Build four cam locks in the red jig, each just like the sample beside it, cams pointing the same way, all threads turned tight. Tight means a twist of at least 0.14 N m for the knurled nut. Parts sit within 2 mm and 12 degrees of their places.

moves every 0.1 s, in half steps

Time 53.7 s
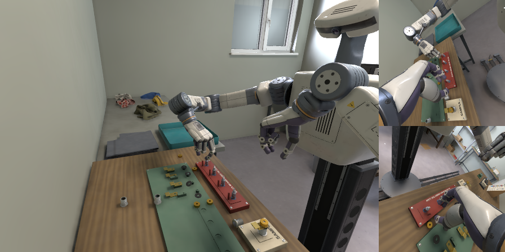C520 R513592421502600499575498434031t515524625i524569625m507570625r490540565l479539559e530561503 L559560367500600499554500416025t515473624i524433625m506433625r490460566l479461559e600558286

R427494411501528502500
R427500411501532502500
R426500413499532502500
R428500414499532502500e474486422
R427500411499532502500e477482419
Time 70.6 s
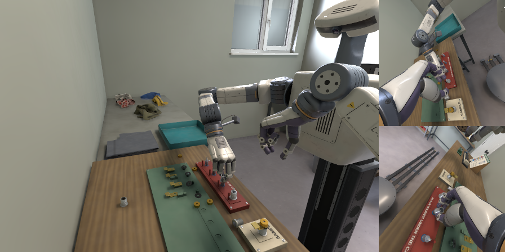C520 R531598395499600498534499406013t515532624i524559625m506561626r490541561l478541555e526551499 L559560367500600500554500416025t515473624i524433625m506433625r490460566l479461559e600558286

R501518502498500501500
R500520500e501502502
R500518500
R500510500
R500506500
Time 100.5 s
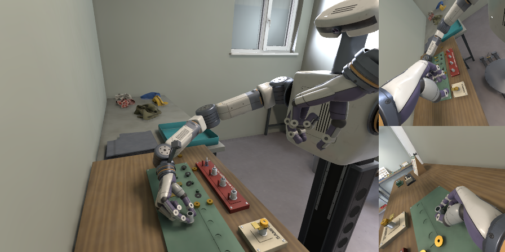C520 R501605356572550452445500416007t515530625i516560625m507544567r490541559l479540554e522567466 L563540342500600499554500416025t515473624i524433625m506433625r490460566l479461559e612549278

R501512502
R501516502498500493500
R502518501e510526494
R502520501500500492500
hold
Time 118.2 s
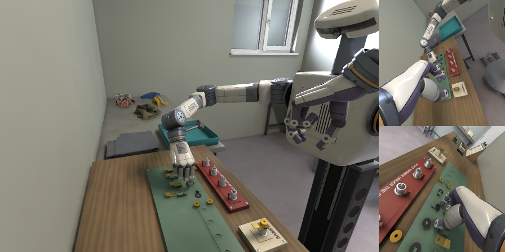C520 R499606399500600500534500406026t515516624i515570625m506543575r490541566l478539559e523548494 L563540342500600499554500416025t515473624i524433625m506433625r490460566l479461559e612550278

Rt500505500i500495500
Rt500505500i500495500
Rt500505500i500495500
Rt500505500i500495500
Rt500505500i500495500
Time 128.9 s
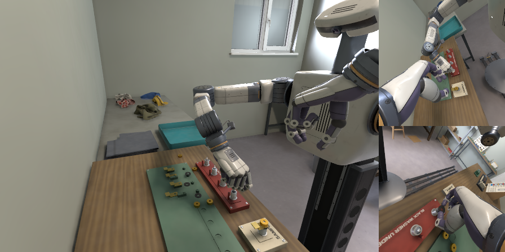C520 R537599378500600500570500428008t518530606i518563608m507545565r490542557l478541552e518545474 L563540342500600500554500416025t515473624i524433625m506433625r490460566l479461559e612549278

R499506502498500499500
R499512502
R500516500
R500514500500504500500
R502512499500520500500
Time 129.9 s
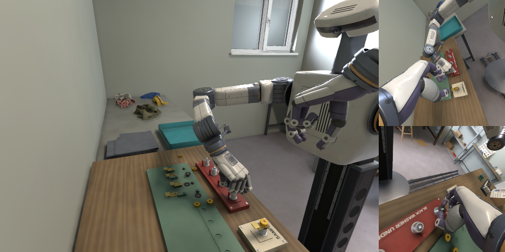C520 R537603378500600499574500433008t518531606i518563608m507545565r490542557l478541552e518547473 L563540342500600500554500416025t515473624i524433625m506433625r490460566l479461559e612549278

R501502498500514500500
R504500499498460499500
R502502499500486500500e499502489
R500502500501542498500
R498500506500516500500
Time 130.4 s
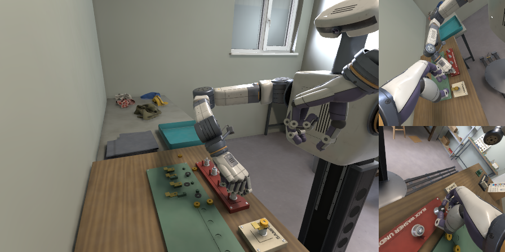C520 R537603378500600500566500425008t518531606i518563608m507545565r490542557l478541552e518547475 L563540341500600500554500416025t515473624i524433625m506433625r490460566l479461559e612549278

R498502506498456499500e498508470
R499502498498464499500
R500504494500508500500
R501504498500526500500
hold
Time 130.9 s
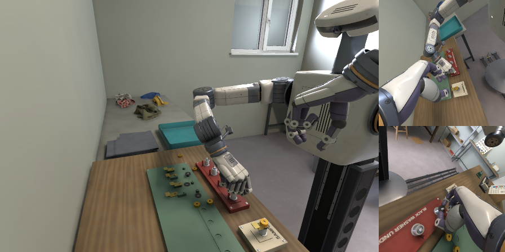C520 R537603378500600499571499430008t518531606i518563608m507545565r490542557l478541552e518547474 L563540342500600500554500416025t515473624i524433625m506433625r490460566l479461559e612549278

hold
hold
hold
hold
hold
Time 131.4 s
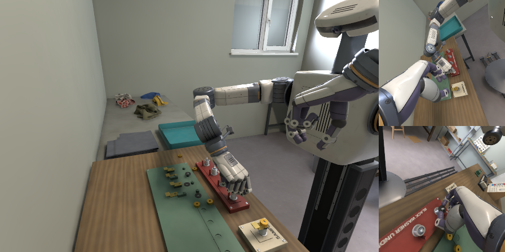C520 R537603378500600499570499429008t518531606i518563608m507545565r490542557l478541552e518547474 L563540342500600499554500416025t515473624i524433625m506433625r490460566l479461559e612549278

R500502500
hold
Rt500501499i500498499
R500502500502502501500t500501500i500499500
R500498500t500498500i500502500
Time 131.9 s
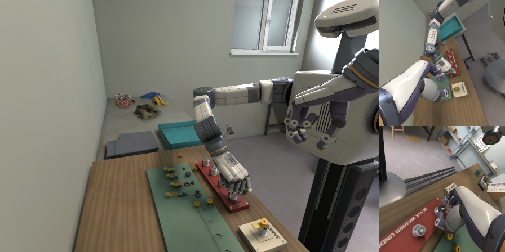C520 R537603378500600499570499428008t518531606i518563608m507545565r490542557l478541552e518547474 L563540342500600499554500416025t515473624i524433625m506433625r490460566l479461559e612549278

R500492500500500500500t500495501i500504500
R498474501t500494501i500505500
R495452503t499497500i499504500m500499503r500500502l500500502
R481442517m500499505r500500504
R455450542m500500506r500499503l501497503e504474538
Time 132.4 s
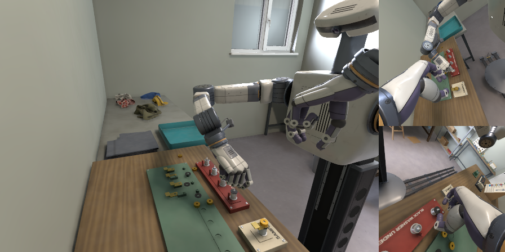C520 R535595379500600499570499428016t517525607i517568608m507544567r490542559l478541554e518544476 L563540342500600500554500416025t515473624i524433625m506433625r490460566l479461559e612549278

R431470562m500500506r500500502l501498503e508484552
R418486573r500500502l500500503e512492555
R415498576r500500502l500500503e513498551
R417500575m500500501r500500502
R415500574502500501500r500500502
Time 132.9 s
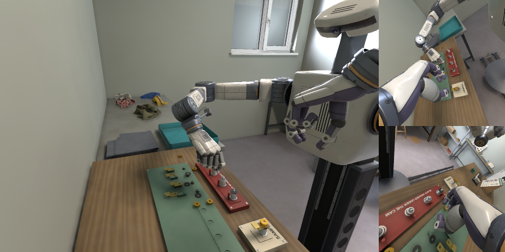C520 R516592396500600499570499428016t517525606i517568608m507544573r490541563l478539558e521542489 L563540342500600499554500416025t515473624i524433625m506433625r490460566l479461559e612549278

R415502576r500500502l501500501
R426522567r500500502l501500501
R444554551e505514512
R467574528r500499501
R484574512r500499501
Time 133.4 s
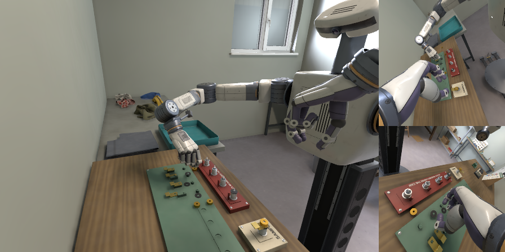C520 R500600411501600500570499428016t517525606i517568608m507544574r490541565l479539559e523545494 L563540342500600499554500416025t515473624i524433625m506433625r490460566l479461559e612550278

R498558501
R502540499
R502522499
hold
R500502500
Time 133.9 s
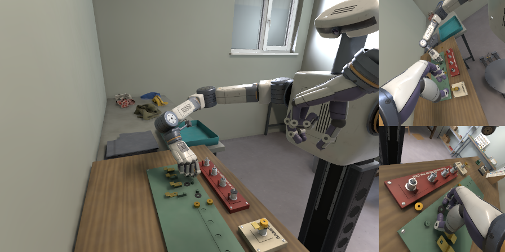C520 R500609411500600500570500428016t517525606i517568608m507544574r490540566l479539559e523549493 L563540342500600499554500416025t515473624i524433625m506433625r490460566l479461559e612550278

hold
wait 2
R500488500
R500474500
R501462498500498500500
R501460498500494500500
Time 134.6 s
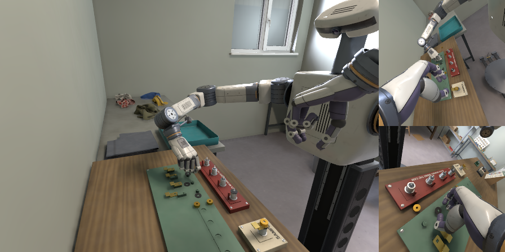C520 R500604411500600500570500429016t517525606i517568608m507544574r490540566l479539559e523548494 L563540342500600499554500416025t515473624i524433625m506433625r490460566l479461559e612550278

R500470494500482500500
R500486492500470500500e488492468
R500510492500466500500e486496461
R499528496500470500500e491506466
R501540498502480501500
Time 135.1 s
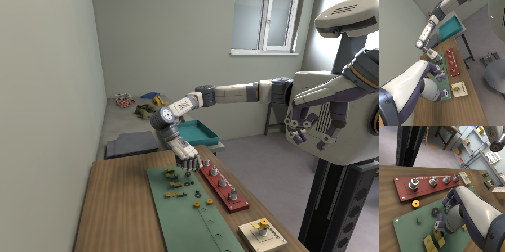C520 R500605409500600499585500447016t517525606i517568608m507544574r490540566l479539559e521547487 L563540342500600500554500416025t515473624i524433625m506433625r490460566l479461559e612550278

R500542500
R500538500500498500500
R500528500
R500514500
hold
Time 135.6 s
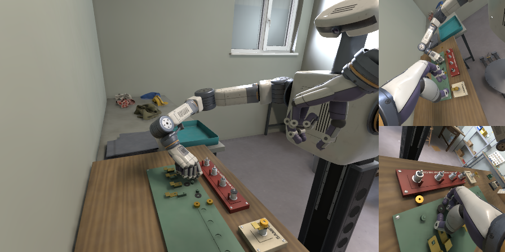C520 R500612409500600500586500449016t517525606i517568608m507544574r490540566l479539559e521551485 L563540342500600499554500416025t515473624i524433625m506433625r490460566l479461559e612549278

hold
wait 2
R500488500
R500474500
R500462500500502500500
R500458500500506500500
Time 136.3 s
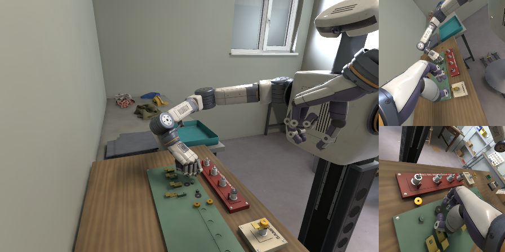C520 R500607410500600500586500449016t517525606i517568608m507544574r490540566l479539559e521549486 L563540342500600500554500416025t515473624i524433625m506433625r490460566l479461559e612549278

R500458500500518500500
R501466504500530500500e507482533
R500486508500534500500e510486538
R499508510500530500500
R500530506500520500500
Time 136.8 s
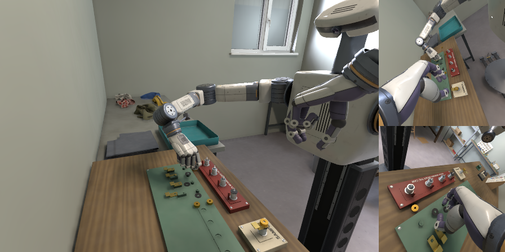C520 R500602411500600500573500431016t517525606i517568608m507544574r490540566l479539559e522546493 L563540342500600499554500416025t515473624i524433625m506433625r490460566l479461559e612549278

R499540504
R500538500
R498528499
R500516500
hold
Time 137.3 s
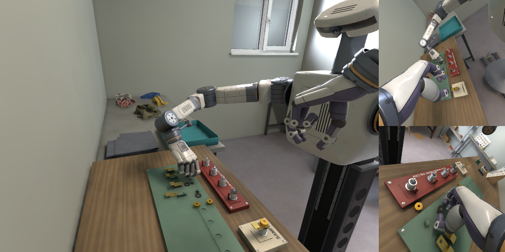C520 R500609411500600500570500428016t517525606i517568608m507544574r490540566l479539559e523549493 L563540342500600499554500416025t515473624i524433625m506433625r490460566l479461559e612549278

hold
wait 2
Rt501505500i501495500
R502502501499500498500
R502504501i501495500
R500504500t500502500i500495500
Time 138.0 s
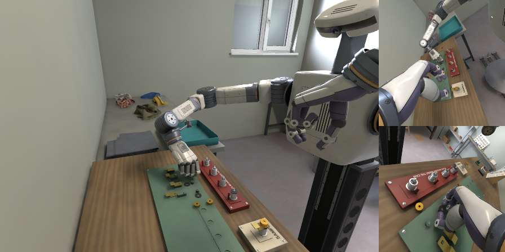C520 R500610411501600499570499429009t518530606i518564608m507544574r490540566l479539559e523550493 L563540342500600499554500416025t515473624i524433625m506433625r490460566l479461559e612549278

Rt500497500i500499500
Rt499499499i500498499m500500499r500500499l500500499
R500504500t500502498i501498498m500500497r500500497l500500497
Rt500504499i500496499
Rm500500497r500500497
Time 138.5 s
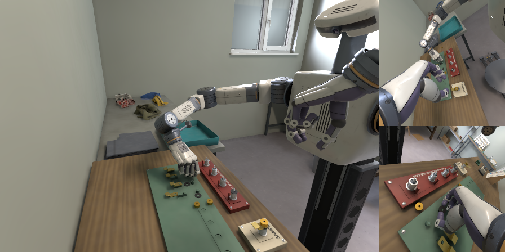C520 R500610411501600499570499429009t517530606i518562607m507544571r490540563l479539557e523550493 L563540342500600499554500416025t515473624i524433625m506433625r490460566l479461559e612549278

Rt500502500m500500497r500500497l501501498
R500502500m500500497l501501498
R498500499m500500497r500500497l501501498
R498492499m500500497r500501497l500500498
R498480499
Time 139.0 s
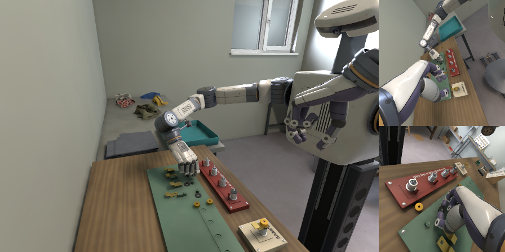C520 R500609411501600500570499429008t518530606i518562608m507544566r490540559l479540554e523550493 L563540342500600499554500416025t515473624i524433625m506433625r490460566l479461559e612549278

R500456500i501496498m500501498l500501498
R505436497e496466505
R522426487r500501499
R546430477
R570456463
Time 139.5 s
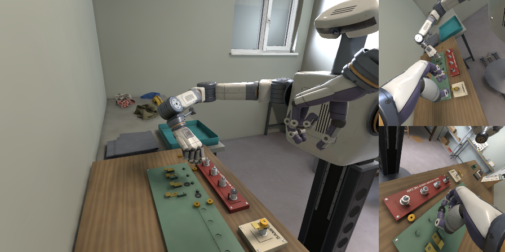C520 R506593408500600499570499429008t518530607i518562608m507545565r490542558l479541552e523543495 L563540342500600500554500416025t515473624i524433625m506433625r490460566l479461559e612550278

R588482452502500501500
R596498446
R595504447e493494481
R581516456498500499500
R563528466
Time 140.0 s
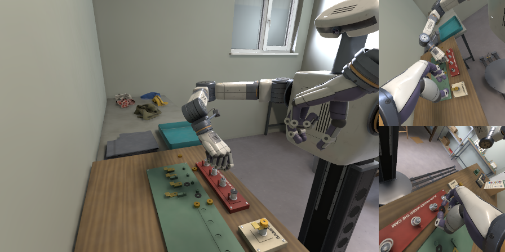C520 R528594396500600500570500429008t518530607i518562608m507545565r490542558l479541552e521542491 L563540342500600500554500416025t515473624i524433625m506433625r490460566l479461559e612549278

R536532481
R512528493
R500516500
hold
R500500500
hold
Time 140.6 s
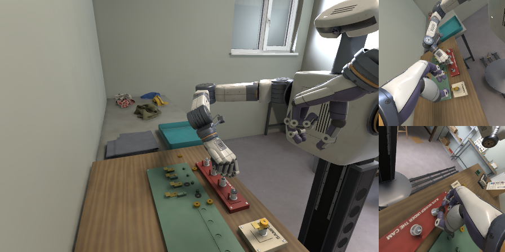C520 R531599394500600500570500429008t518530607i518562608m507545565r490542558l479541552e521545490 L563540342500600499554500416025t515473624i524433625m506433625r490460566l479461559e612549278

hold
hold
R501506502
R503512503499498502500
R503518503
R502516501499504502500
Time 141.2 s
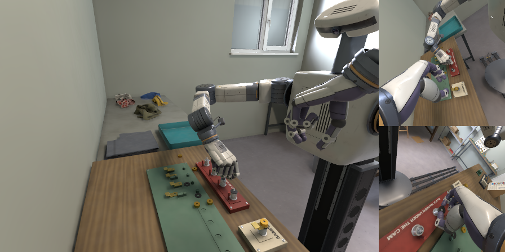C520 R531601395499600499571500429008t518530607i518562608m507545565r490542558l479541552e521546490 L563540342500600499554500416025t515473624i524433625m506433625r490460566l479461559e612549278

R502512499500522500500
R504508499500530500500
R501504502500488500500
R496502505500446500500e489502466
R494504498500484500500
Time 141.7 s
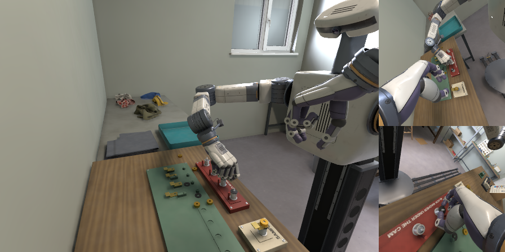C520 R532603395499600499577500436008t518530606i518562608m507545565r490542558l479541552e521547489 L563540342500600499554500416025t515473624i524433625m506433625r490460566l479461559e612549278

R495504495500540500500
R501502498500514500500
R504500501498460499500
R504502499500486500500e496498491
R500502500500540500500
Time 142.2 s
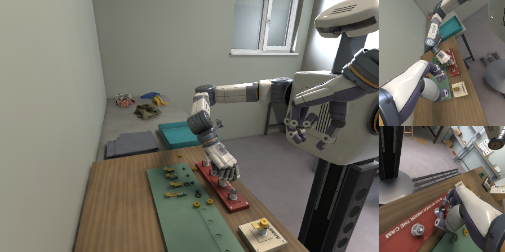C520 R532603394499600500571501429008t518530606i518561607m507545565r490542558l479541552e521547489 L563540341500600500554500416025t515473624i524433625m506433625r490460566l479461559e612549278

R499500504500514500500
R498502506500456500500
R498502499501464498500
R500504494501508498500e501496504
R501502496500526500500
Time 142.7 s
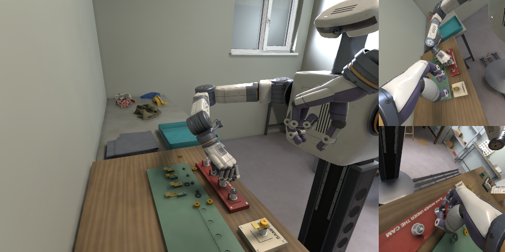C520 R532603395499600500573500432008t518530606i518562607m507545565r490542558l479541552e521547489 L563540341500600500554500416025t515473624i524433625m506433625r490460566l479461559e612549278

hold
hold
hold
hold
hold
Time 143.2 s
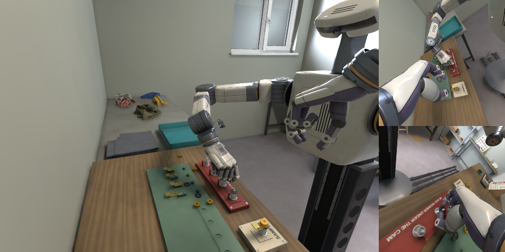C520 R532603395499600500570500429008t518530606i518562607m507545565r490542558l479541552e521546490 L563540342500600499554500416025t515473624i524433625m506433625r490460566l479461559e612549278

hold
R500502500
hold
Ri500498499
Rt500500501i500499500
R500498500t500498500i500502500
R500492500t500495501i500504500
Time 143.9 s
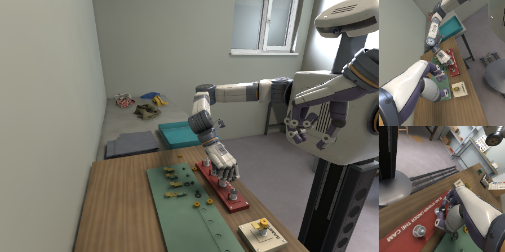C520 R532603395499600500570500429010t518529607i518563608m507545565r490542558l479541552e521546490 L563540342500600499554500416025t515473624i524433625m506433625r490460566l479461559e612549278

R498476499t500494501i500505500
R496454501t499497500i499505500m500499503r500500502l500499502
R477444502500504500500m500499505r500498503
R446450506500512500500m500499507r500499506l500499505
R416466510500524500500m500500506e502480509
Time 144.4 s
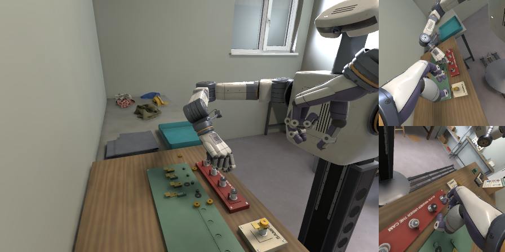C520 R525593395499600499566500425016t517525607i517568608m507544571r490540562l478540556e521542491 L563540342500600500554500416025t515473624i524433625m506433625r490460566l479461559e612549278

R397482511500534500500r500500504l500500503e503488511
R393500512501540498500l500500502e502494507
R395514512501542498500m499500501r500500502e504500509
R414536510500538500500
R446568506499530502500l500500501
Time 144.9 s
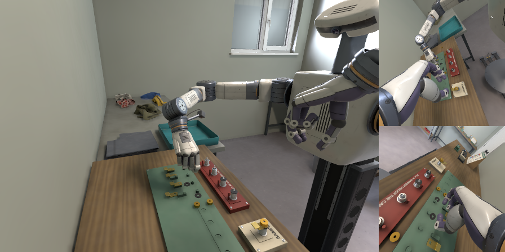C520 R500596398500600500539500408016t517525607i517568608m506544574r490540566l478540558e522541493 L563540342500600499554500416025t515473624i524433625m506433625r490460566l479461559e612549278

R477582500499518502500
R496576501500508500500l501499501
R500556500
R502538501
R502520499499500502500
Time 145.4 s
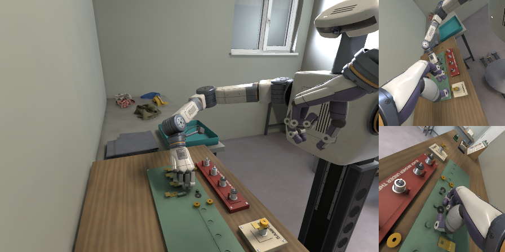C520 R499611398500600500533500406016t517525607i517568608m506544574r490540566l479539560e523549492 L563540342500600499554500416025t515473624i524433625m506433625r490460566l479461559e612549278

R501508498
R500502500
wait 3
R498502499t501505500i501495500
hold
R498504499i500495500
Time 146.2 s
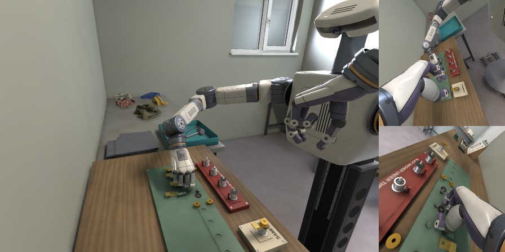C520 R499612398500600500533500406011t518529607i518565608m506544574r490540566l479539560e523550492 L563540342500600499554500416025t515473624i524433625m506433625r490460566l479461559e612549278

R499506502i500495500e498492499
Rt500501500e498492499
Rt500498500i500499500
Rt500501499i501498499m500500499r500500498l500500498
Rt500502498i501497498m501500497r500500497l500500497
